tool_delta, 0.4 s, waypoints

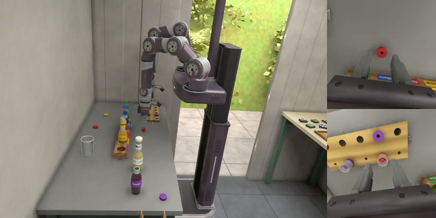R -51 652 1587, 1 100 -1, 6 -1 -100, 42. L -69 687 1361, 1 100 -1, 6 -1 -100, 44. Base. Camera 744, 3 39 92, 100 -8 0

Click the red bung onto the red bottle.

R500502501500500500500 L497500533501500500500 B500500500
